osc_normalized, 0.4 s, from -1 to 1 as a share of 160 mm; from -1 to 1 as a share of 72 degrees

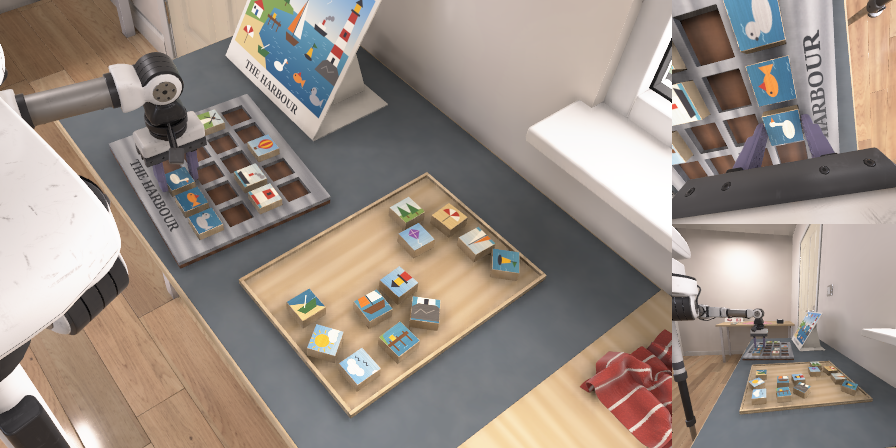R 553 271 36, 0 0 -100, -97 23 0, 48. Base. Camera 100 -552 982, 47 44 -76, 71 -71 3

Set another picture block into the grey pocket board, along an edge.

[0.001, 0.000, 0.064, 0.000, 0.000, 0.000, -0.07, 0.000, 0.000, 0.000]
